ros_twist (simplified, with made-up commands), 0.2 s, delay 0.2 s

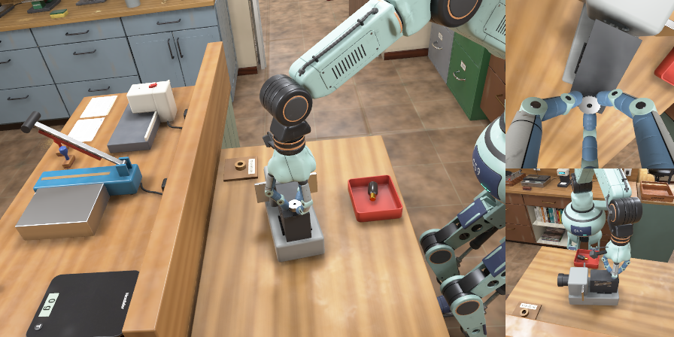R 568 214 954, 1 -1 -100, -100 7 -1, 21, tips 0 -19 146, 16 9 146, -16 9 146. Base. Camera 603 901 1594, 5 -79 -61, -99 4 -13

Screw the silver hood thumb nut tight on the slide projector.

twist: {linear: {x: -0.003, y: 0.000, z: 0.000}, angular: {x: 0.01, y: -0.05, z: -2.08}}
gripper: {position: 0.005}
thumb: {thumb_x: 0.000, thumb_y: 0.022, thumb_z: -0.008}
index: {index_x: -0.020, index_y: -0.010, index_z: -0.010}
middle: {middle_x: 0.019, middle_y: -0.010, middle_z: -0.015}
cmd_vel: {linear: {x: 0.000, y: 0.000}, angular: {z: 0.00}}
